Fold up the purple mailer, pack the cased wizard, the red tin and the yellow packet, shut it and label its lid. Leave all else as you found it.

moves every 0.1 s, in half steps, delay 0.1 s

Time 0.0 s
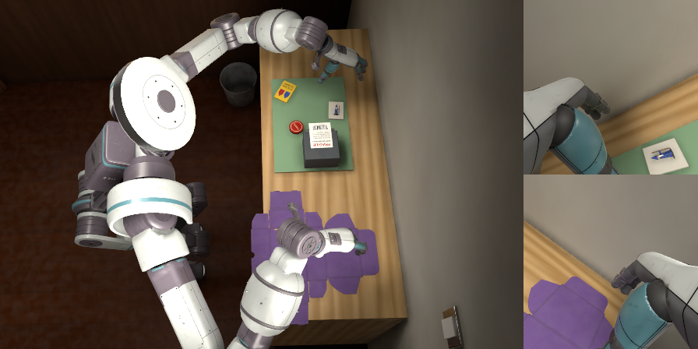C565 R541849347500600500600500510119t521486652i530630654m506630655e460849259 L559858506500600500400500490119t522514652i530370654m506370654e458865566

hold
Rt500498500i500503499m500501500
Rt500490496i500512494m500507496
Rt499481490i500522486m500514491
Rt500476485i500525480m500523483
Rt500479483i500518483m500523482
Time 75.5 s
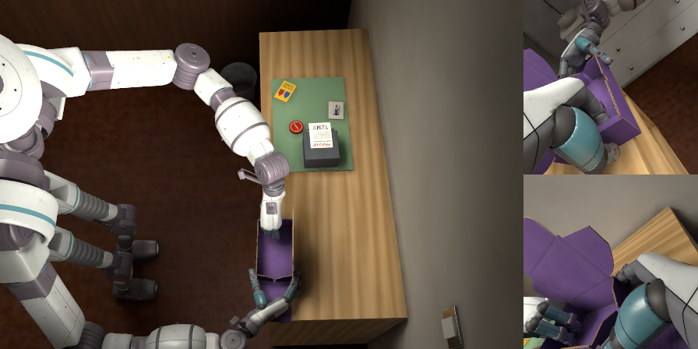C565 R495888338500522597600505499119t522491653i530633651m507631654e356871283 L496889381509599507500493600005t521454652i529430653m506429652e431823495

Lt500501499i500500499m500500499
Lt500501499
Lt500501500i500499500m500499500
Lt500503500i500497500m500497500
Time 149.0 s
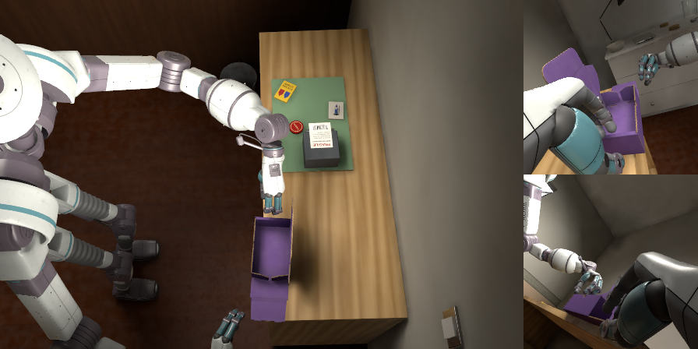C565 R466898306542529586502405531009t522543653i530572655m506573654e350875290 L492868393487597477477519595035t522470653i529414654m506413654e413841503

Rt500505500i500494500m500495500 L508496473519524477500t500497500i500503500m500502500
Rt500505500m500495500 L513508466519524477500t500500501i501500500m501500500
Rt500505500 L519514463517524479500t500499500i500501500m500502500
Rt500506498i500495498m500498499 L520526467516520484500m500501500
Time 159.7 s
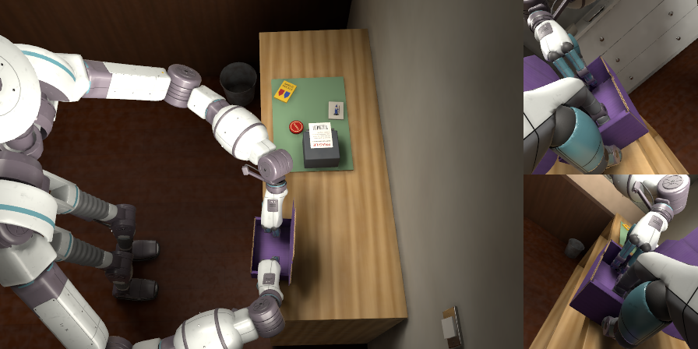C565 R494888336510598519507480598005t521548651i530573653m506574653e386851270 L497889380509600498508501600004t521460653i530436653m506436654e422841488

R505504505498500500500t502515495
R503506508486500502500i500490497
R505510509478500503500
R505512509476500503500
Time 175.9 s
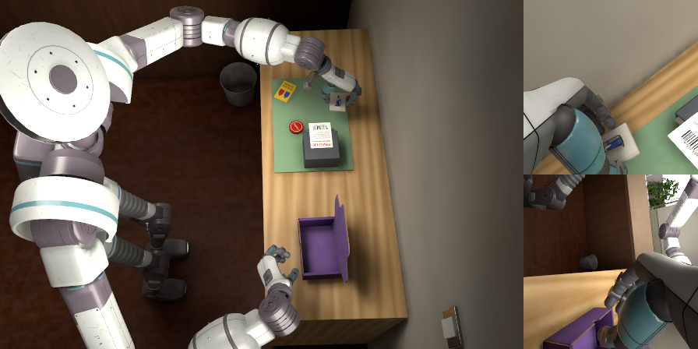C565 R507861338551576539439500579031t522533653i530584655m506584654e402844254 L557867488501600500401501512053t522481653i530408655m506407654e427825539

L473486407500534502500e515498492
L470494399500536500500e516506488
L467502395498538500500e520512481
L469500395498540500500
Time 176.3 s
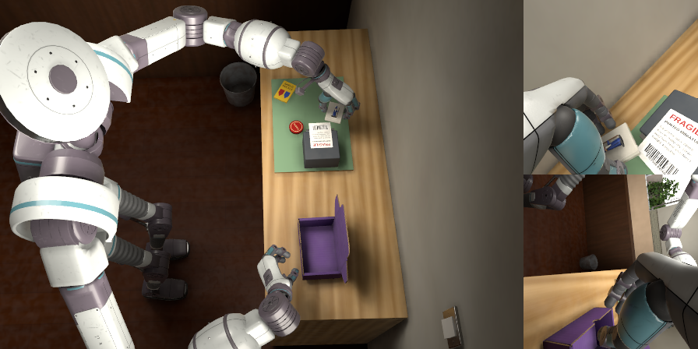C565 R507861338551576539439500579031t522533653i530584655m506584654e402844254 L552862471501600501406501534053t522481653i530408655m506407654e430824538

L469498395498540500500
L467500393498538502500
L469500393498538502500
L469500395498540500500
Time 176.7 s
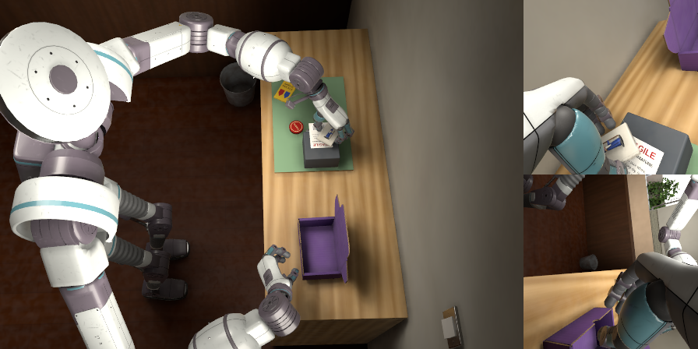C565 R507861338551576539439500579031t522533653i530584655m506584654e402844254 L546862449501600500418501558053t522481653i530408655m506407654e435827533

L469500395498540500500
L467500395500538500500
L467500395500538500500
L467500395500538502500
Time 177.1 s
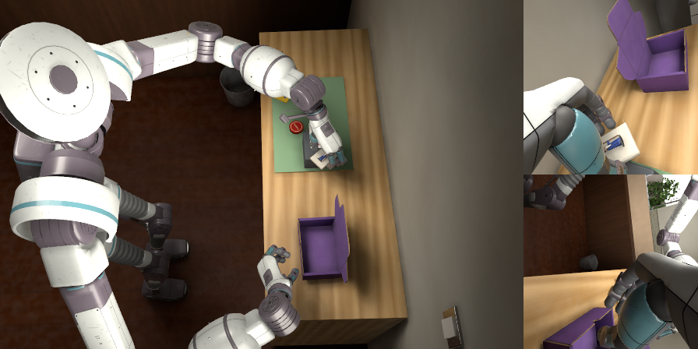C565 R507861338551576539439500579031t522533653i530584655m506584654e402844254 L539862428501600500437501578053t522481653i530408655m506407654e442830524

L469498395498538502500
L471500395498538500500e544506441
L473504395498534500500e544506437
L479504394500530500500
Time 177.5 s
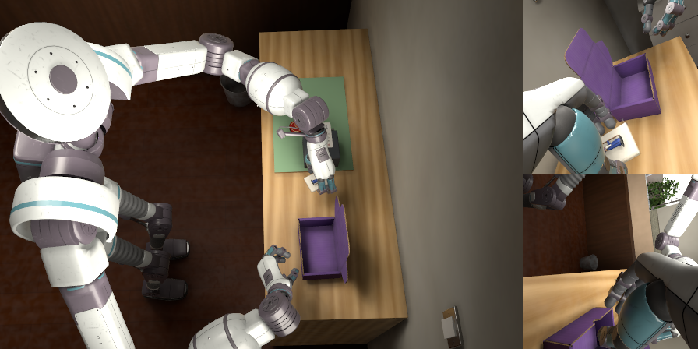C565 R507861338551576539439500579031t522533653i530584655m506584654e402844254 L533862407501600500461500592053t522481653i530408655m506407654e451833513

L489512392500522502500
L501512393500514500500
L509518392
L513520391
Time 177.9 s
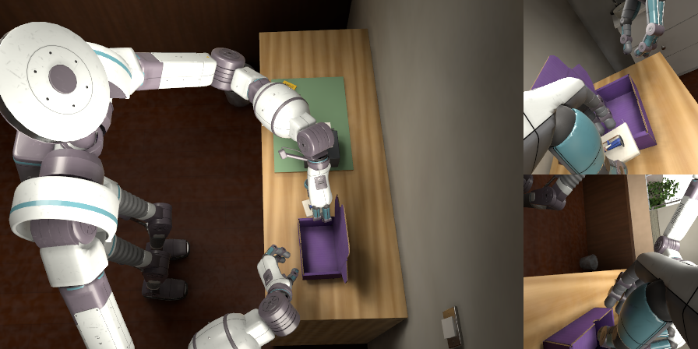C565 R507861338551576539439500579031t522533653i530584655m506584654e402844254 L531864385500600500476500597053t522481653i530408655m506407654e460835498

L513520391498500500500
L514518399
L509514434
L504506473
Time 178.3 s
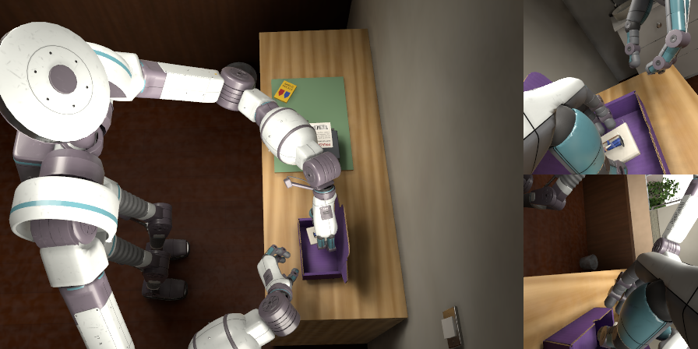C565 R507861338551576539439500579031t522533653i530584655m506584654e402844254 L533868363499600500477500597053t522481653i530408655m506407654e467837479

hold
hold
hold
hold
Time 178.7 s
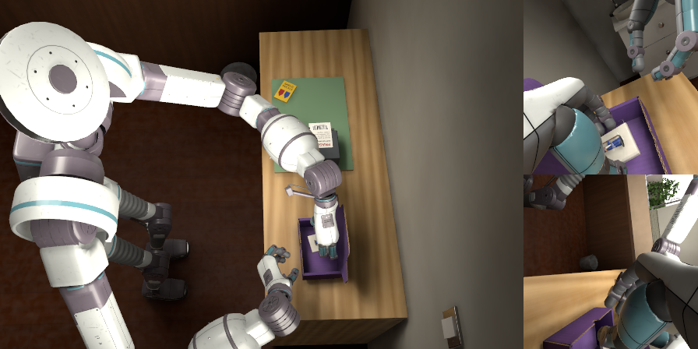C565 R507861339551576539439500579031t522533653i530584655m506584654e402844254 L534869360500600499477501597053t522481653i530408655m506407654e468837476

L500528500
L500554500
L498572502
L500564500500502498500e488518500
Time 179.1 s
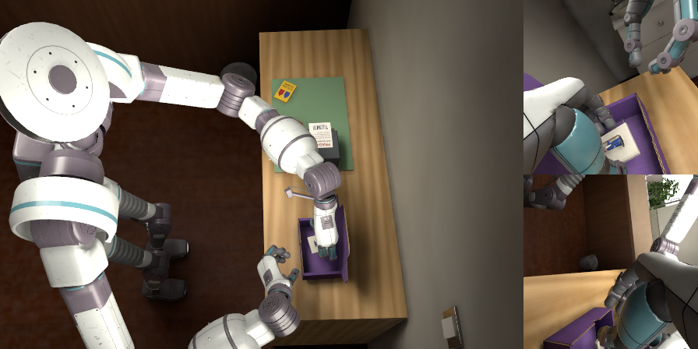C565 R507861338551576539439500579031t522533653i530584655m506584654e402844254 L534874360500600499477501597053t522481653i530408655m506407654e466839476

L500554500
L500540500
L500528500
L500524500
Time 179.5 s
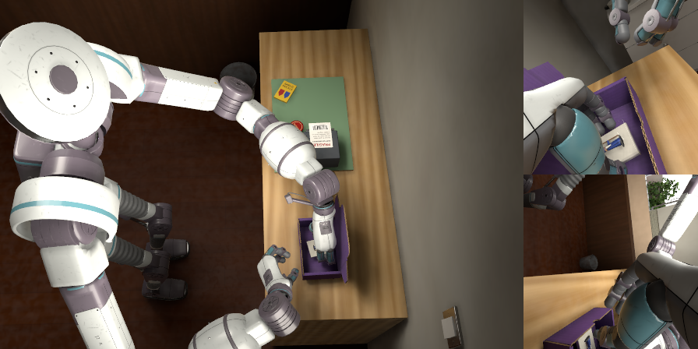C565 R507861338551576539439500579031t522533653i530584655m506584654e402844254 L534885360500600499478501598053t522481653i530408655m506407654e464842476

L500516500
L500506500
hold
hold
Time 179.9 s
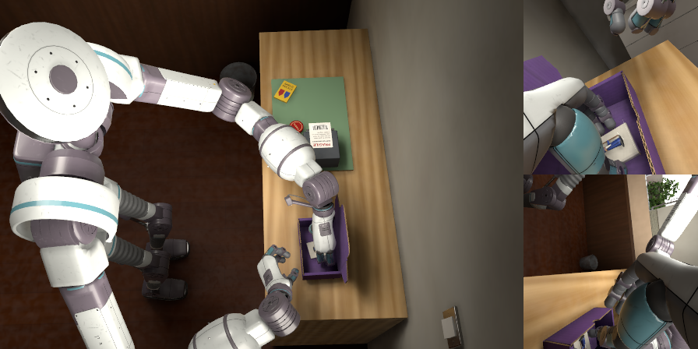C565 R507861338551576539439500579031t522533653i530584655m506584654e402844254 L534889360501600499478501598053t522481653i530408655m506407654e463844475

Lt500494499i500504499m500502499
Lt501500500i500501500m500501500
Lt500501500i500499500m500499500
hold
Lt499500500i500499500m500498500
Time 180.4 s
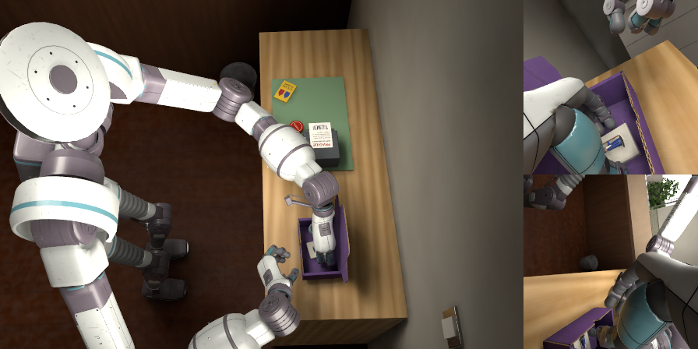C565 R507861338551576539439500579031t522533653i530584655m506584654e402844254 L534889360501600499478501598056t522483653i530407655m506406654e463844475

Lt500501500i500499500
Lt500503500i500496500m500497500
Lm500497500
Lt500501500i500496500m500497500
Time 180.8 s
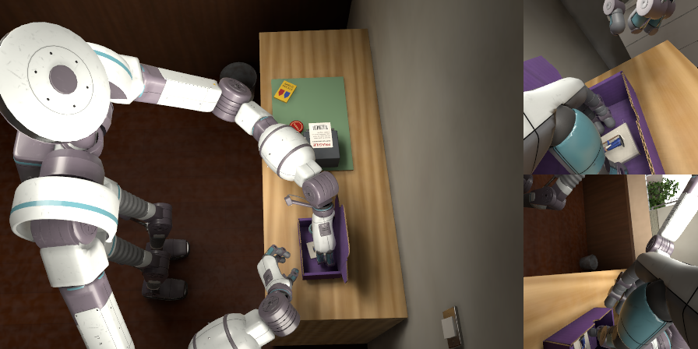C565 R507861338551576539439500579031t522533653i530584655m506584654e402844254 L534889360501600499478501598060t521485653i530404655m505404655e463844476

Lt500498500i500498500
L500498500t500501500i500496500m500496500
Lt500504500i500493500m500493500
L500478500t500505500i500494500
L500444500
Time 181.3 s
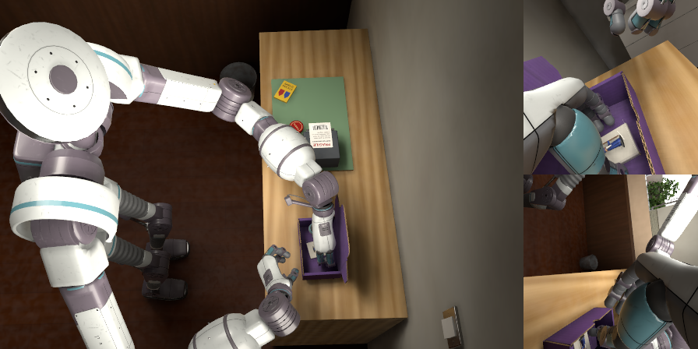C565 R507861338551576539439500579031t522533653i530584655m506584654e402844254 L534888360501600499478501598067t521486653i530398655m505398655e463844476

L501416504
L498410514
L495424535
L494440557
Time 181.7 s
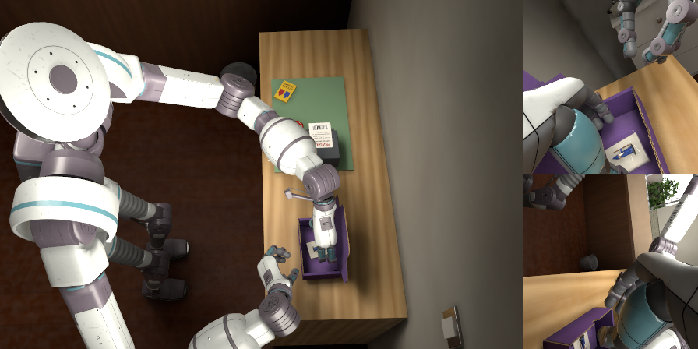C565 R507861338551576540439500579031t522533653i530584655m506584654e402844254 L533873362501600499478501598074t521489653i530395655m505395655e466838480

L491456580
L487472597
L484480605500498502500e468486587
L484486605500494502500e464486588
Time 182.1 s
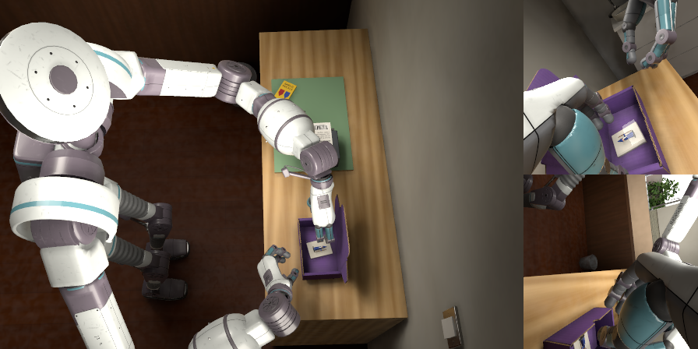C565 R507861338551576540439500579031t522533653i530584655m506584654e402844254 L532865375501600499478501598074t521489653i530395655m505395655e463836490

L487490597500488502500
L489496584500480502500
L492498572500472502500
L493500564500464500500
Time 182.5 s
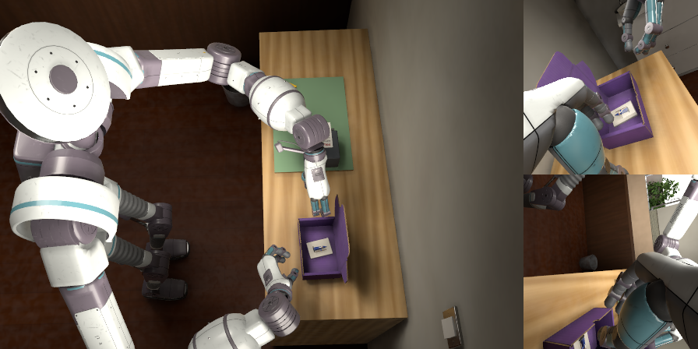C565 R507861338551576540439500579031t522533653i530584655m506584654e402844254 L529862395501600499470501595074t521489653i530395655m505395655e455834507

L492502560502460500500
L494502557502460500500
L494500557500460500500
L494502557500462500500
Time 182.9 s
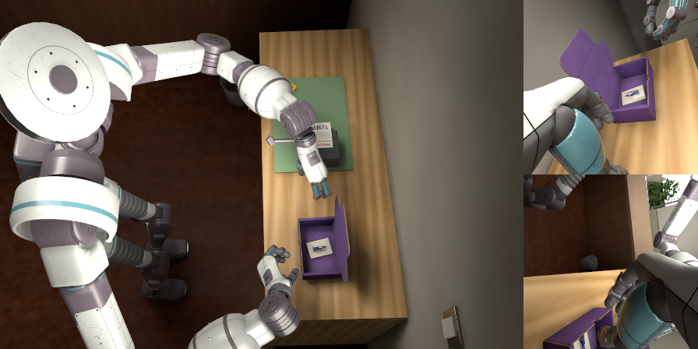C565 R507861338551576540439500579031t522533653i530584655m506584654e402844254 L527862408501600499446501584074t521489653i530395655m505395655e446835517

L494502557500462500500
L494502555500460500500
L492504558502460500500
L494502557502460500500
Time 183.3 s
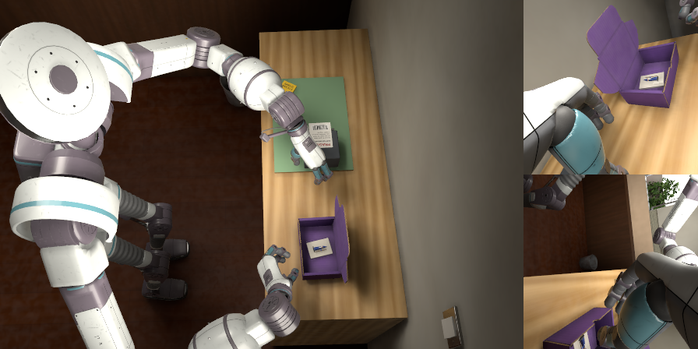C565 R507861338551576540439500579031t522533653i530584655m506584654e402844254 L526863421501600499422501563074t521489653i530395655m505395655e435836526

L494500557502460500500
L494502557500460500500
L494502557500462500500
L494502557502462500500e472496520
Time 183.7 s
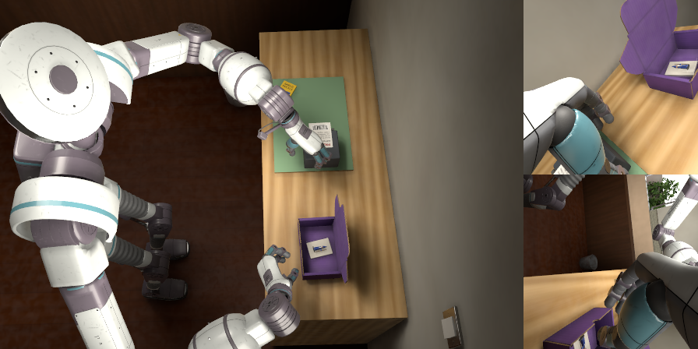C565 R507861338551576540439500579031t522533653i530584655m506584654e402844254 L525863431501600499409501542074t521489653i530395655m505395655e430836530

L492502558502460500500e476494517
L494502555502460500500
L494502555502460500500
L494502557502462500500
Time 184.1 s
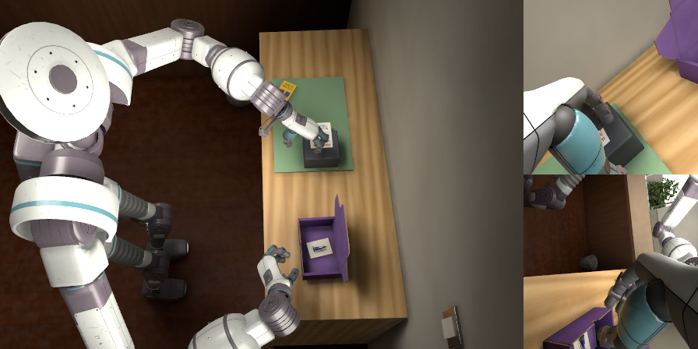C565 R507861338551576540439500579031t522533653i530584655m506584654e402844254 L523863443501600499401501515074t521489653i530395655m505395655e424836534

L494502557500462502500
L492502558500460502500
L494500557502460500500
L494502555502460500500
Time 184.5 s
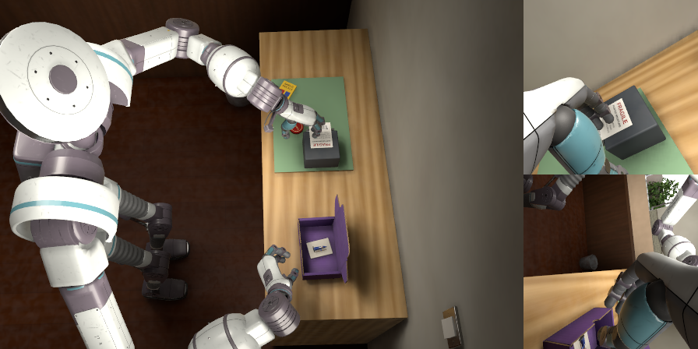C565 R507861338551576540439500579031t522533653i530584655m506584654e402844254 L522864455501600499401501488074t521489653i530395655m505395655e419836536

L494504555502462500500
L492508556502462502500e489500506
L489518554502466502500
L488532548502472502500
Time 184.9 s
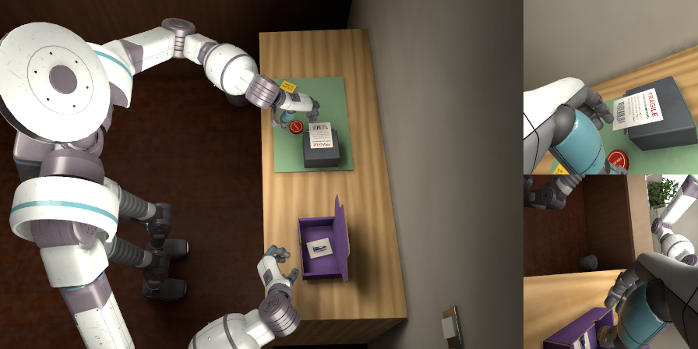C565 R507861338551576540439500579031t522533653i530584655m506584654e402844254 L520864466501600500408501461074t521489653i530395655m505395655e416837537

L483554541502480500500
L477574536502486500500
L477568525
L487538512
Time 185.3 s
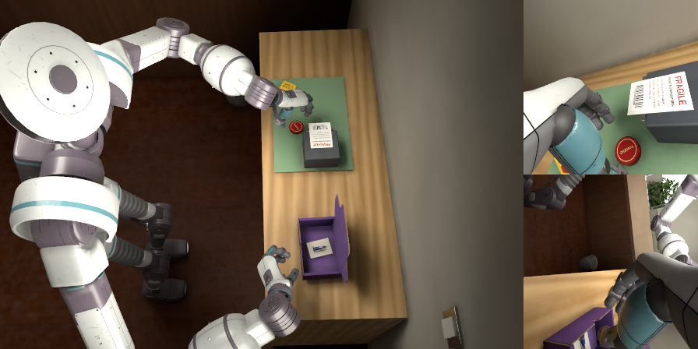C565 R507861338551576540439500579031t522533653i530584655m506584654e402844254 L517874475501600500415501447074t521489653i530395655m505395655e409839538

hold
L502498500500500500500
hold
L502502500t500498500i500502500m500502500
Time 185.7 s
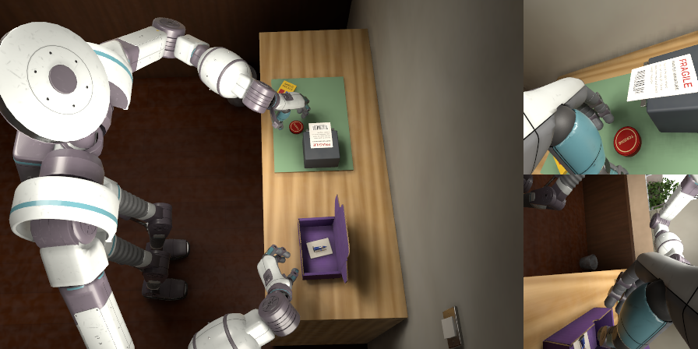C565 R507861338551576539439500579031t522533653i530584655m506584654e402844254 L515879476501600500416501446074t521489653i530395655m505395655e406839539

L514514496t500497500m500501500
L525526492t500493500i500504500m500502500e516512486
L529534492t500498500i500502500m500503500e518512483
L524536495t500499500m500501500
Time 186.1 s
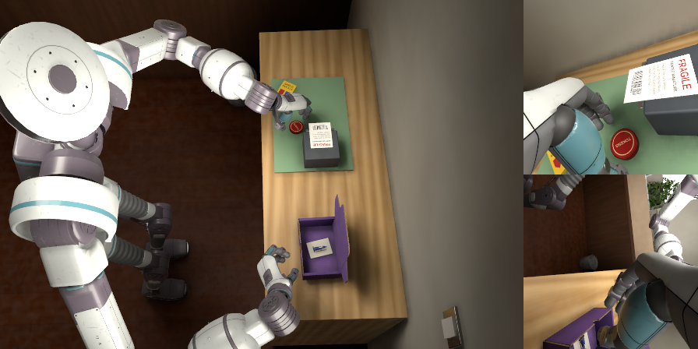C565 R507861338551576539439500579031t522533653i530584655m506584654e402844254 L518881476501600500416501446069t522486653i530397655m505396655e408841537

L514534496t500496500i500504500m500503500
L504530499t500498500i500503500m500503500
L500520500i500501500m500501500
L498512500t500494500i500504500m500503500
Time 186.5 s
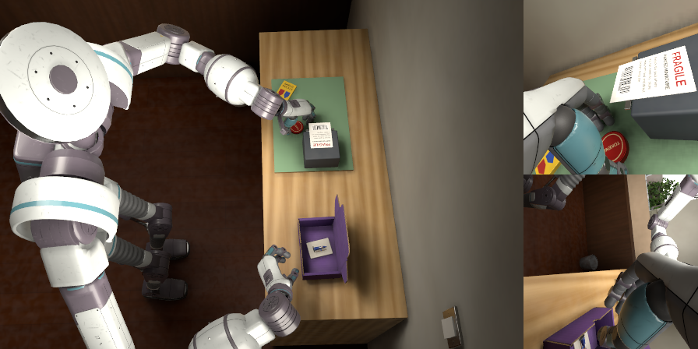C565 R507861338551576539439500579031t522533653i530584655m506584654e402844254 L521888475500600500416501446063t521483653i530401655m505399655e409843535

Lt500490499i500506499m500504499
Lt500489499i500507499
Lm500504500
L500508502t501489499i500505500m500503500
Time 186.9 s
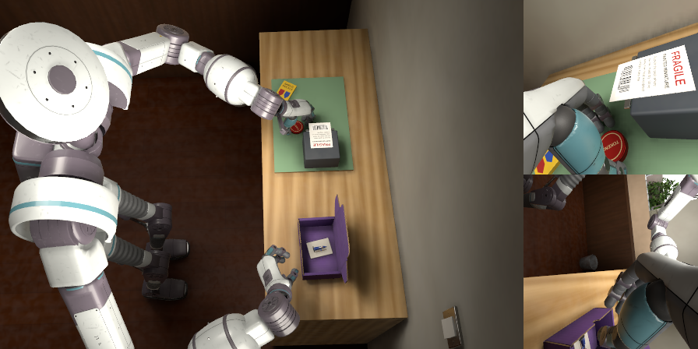C565 R507861338551576539439500579031t522533653i530584655m506584654e402844254 L521888475500600500416500446056t521481653i530405654m506403654e409843535

L503502504t501489499m500503500
L502498502t501489499i500505500m500503500
Lt500491499i500505500m500504500
Lt500492499i500506499m500504500
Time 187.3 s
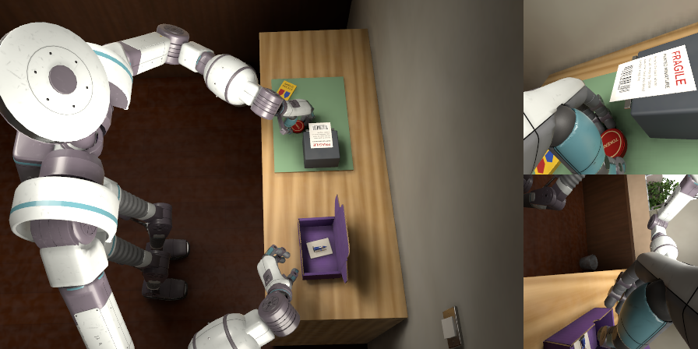C565 R507861338551576539439500579031t522533653i530584655m506584654e402844254 L521888475500600500416500446046t522474653i530408654m506407654e409843535

Lt500492499i500508499
Lt501491499m500504499
hold
L500502500t501490498i499507499
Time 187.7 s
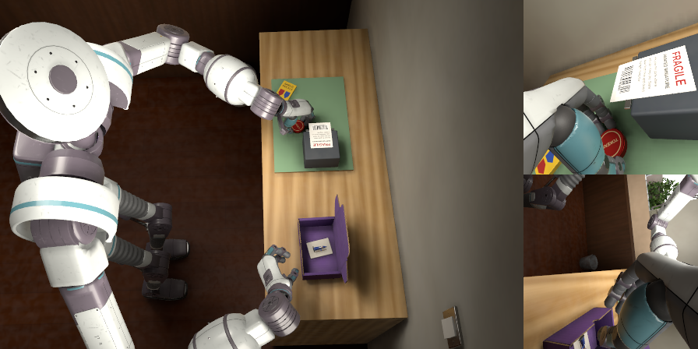C565 R507861338551576539439500579031t522533653i530584655m506584654e402844254 L521888475501600500416501446045t521474653i530409654m505408654e409843535

hold
L500502500
L500504502
hold
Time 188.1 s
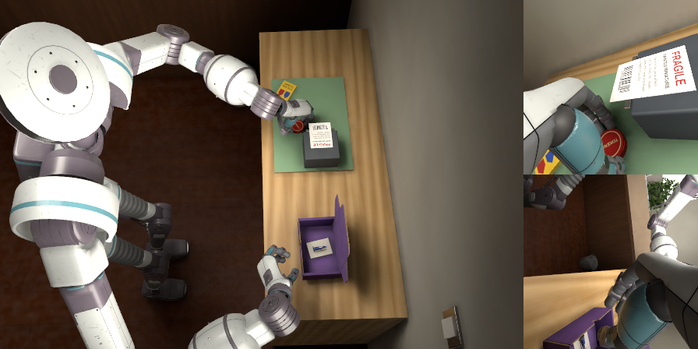C565 R507861338551576539439500579031t522533653i530584655m506584654e402844254 L521888475501600500416501446045t522474653i530409654m505409654e409843535

R500500500 L500506500
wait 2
L500500500
L500492500
L500466500
L500438500
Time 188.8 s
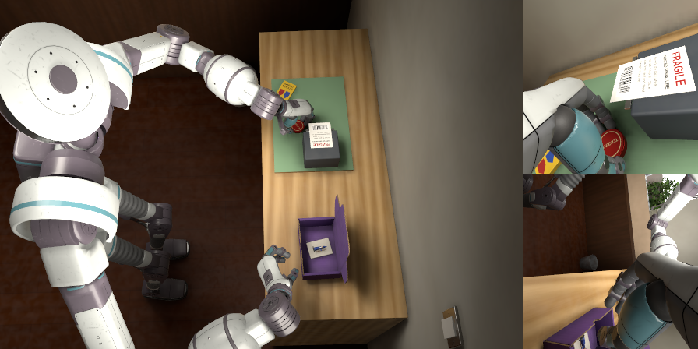C565 R507861338551576539439500579031t522533653i530584655m506584654e402844254 L521887475501600500416501446045t521474653i530409654m505409654e409843535

L500418498e522474511
L501414494500504500500
L502420486500510500500
L503436475500518502500
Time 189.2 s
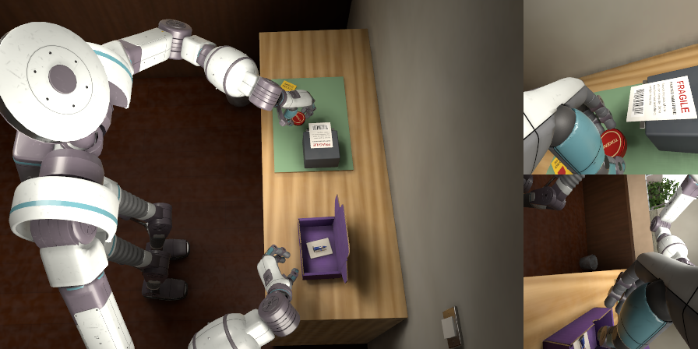C565 R507861338551576539439500579031t522533653i530584655m506584654e402844254 L521871474501600500415501448044t521474653i530409654m505409654e412839537

L503456463500524502500
L506474455500530500500
L505490445500536500500
L506496443498540500500
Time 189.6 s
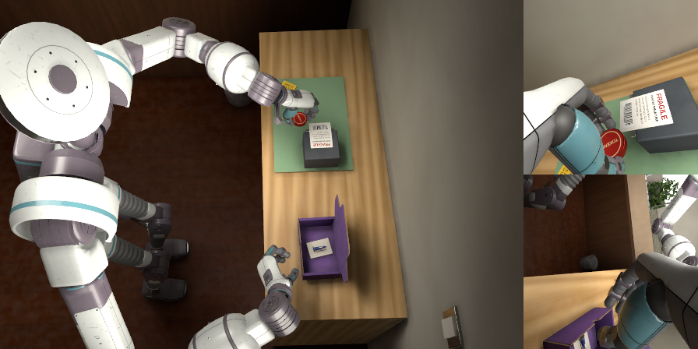C565 R507861338551576539439500579031t522533653i530584655m506584654e402844254 L522863466501600501407501464044t521474653i530409654m505409654e417836537

L504500441498540500500e514492500
L506500441498540500500
L506498441498540500500
L506500441498540500500
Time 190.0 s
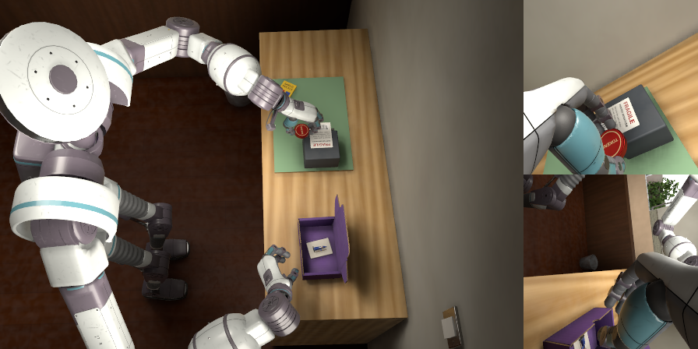C565 R507861338551576539439500579031t522533653i530584655m506584654e402844254 L523863454501600501400501491044t522474653i530409654m505409654e420835536

L506500441498540500500
L506502441498540500500
L506498441498540498500
L506500441498540500500
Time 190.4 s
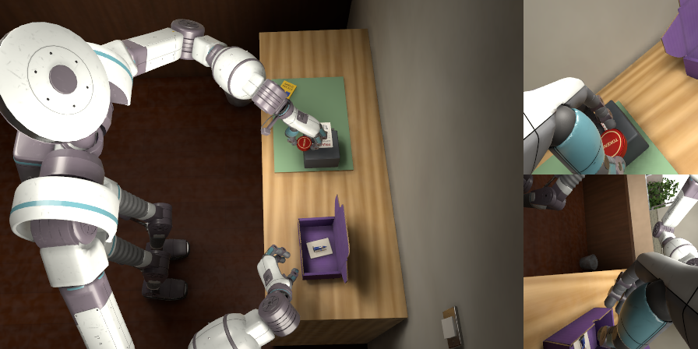C565 R507861338551576539439500579031t522533653i530584655m506584654e402844254 L524862442501600500402501519044t521474653i530409654m505409654e424835533

L504500441498540500500
L506498441498540500500
L506500441500540500500
L506498441500540500500
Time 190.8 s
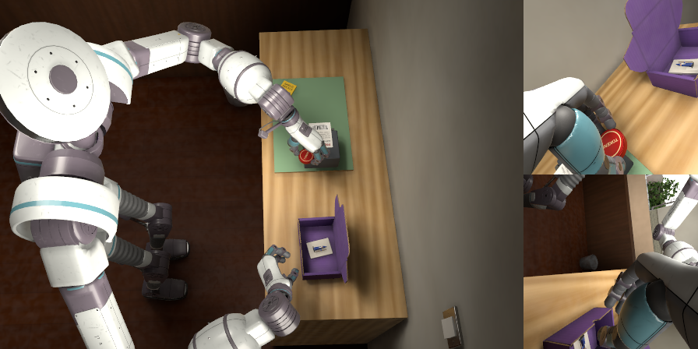C565 R507861338551576539439500579031t522533653i530584655m506584654e402844254 L525862430501600500411501546044t521474653i530409654m505409654e430835530

L506500441498540500500
L506500443498540500500
L506500441498540500500e541492472
L506500441498540500500
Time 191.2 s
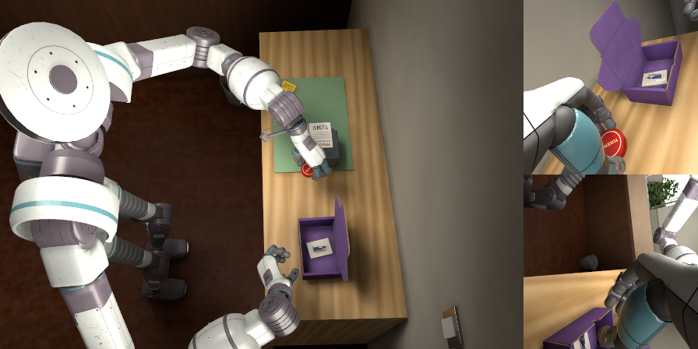C565 R507861338551576539439500579031t522533653i530584655m506584654e402844254 L527862418501600500428500569044t521474653i530409654m505409654e438835524

L506498441498540500500
L504500441500540500500
L506498441500540500500
L506500441500538500500
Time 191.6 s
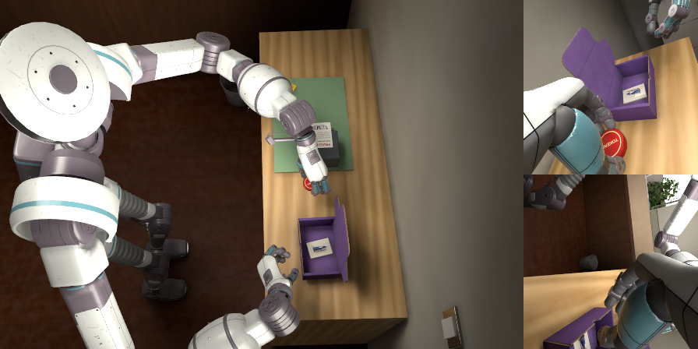C565 R507861338551576539439500579031t522533653i530584655m506584654e402844254 L528862406501600500451500587045t521474653i530409654m505409654e447834517

L507502436498536502500
L508504428498532502500
L511508418500524500500
L511512408500514498500
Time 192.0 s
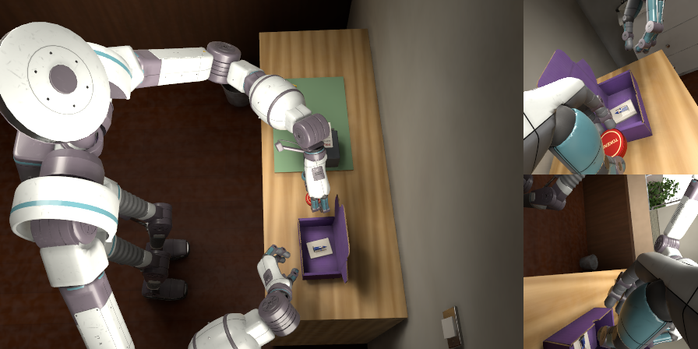C565 R507861338551576539439500579031t522533653i530584655m506584654e402844254 L529863392500600499473501596045t521474653i530409654m505409654e456834506

L512518397500508500500
L515520391
L515522387
L514522393
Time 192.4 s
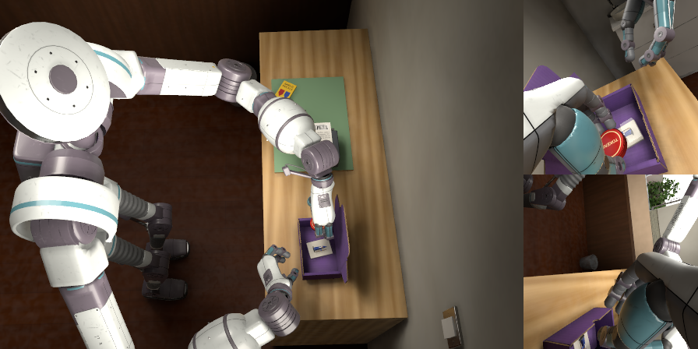C565 R507861338551576539439500579031t522533653i530584655m506584654e402844254 L532867371500600500478500598044t521474653i530409654m505409654e464835489

L509514432
L505504475
hold
L499498504
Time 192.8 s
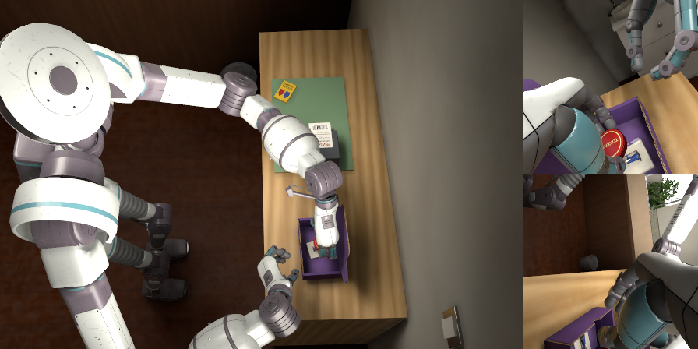C565 R507861338551576540439500579031t522533653i530584655m506584654e402844254 L534869359500600500478500598045t521474653i530409654m505409654e468836476

hold
L500516500
L500546500
L500564502e484520502
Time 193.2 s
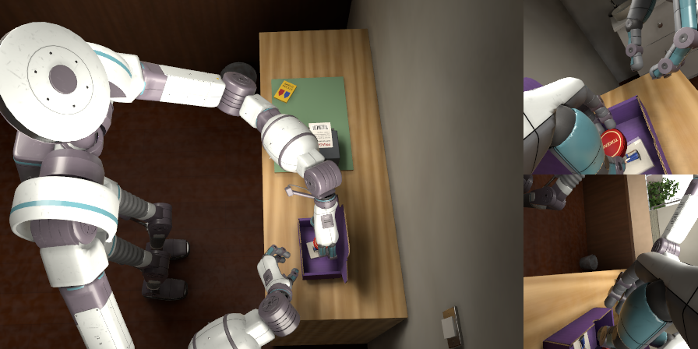C565 R507861338551576539439500579031t522533653i530584655m506584654e402844254 L534871360500600499478501598045t521474653i530409654m505409654e468837477

L500560502e486518502
L500544502e490512501
L500538500
L500526500
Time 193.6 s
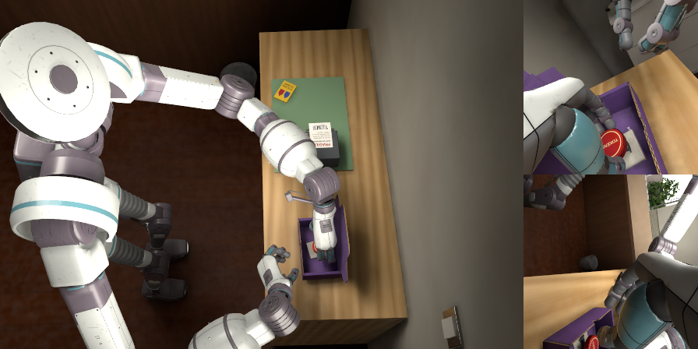C565 R507861338551576539439500579031t522533653i530584655m506584654e402844254 L534882360500600499478501598045t521474653i530409654m505409654e465841476

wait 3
L500502500t500493499i500506499m501502500
Lt500498500i500502500m500501500
Lt500501500i500499500m500499500
hold
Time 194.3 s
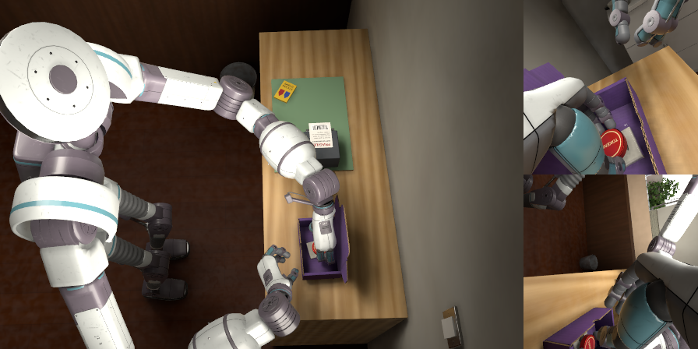C565 R507861338551576539439500579031t522533653i530584655m506584654e402844254 L534884360500600499478501598046t521475653i530409654m505409654e464842476

Li500499500m500499500
Lt500501500i500499500m500499500
Lt500503500i500497500m500497500
Lt500504500i500496500m500496500
Li500497500m500498500
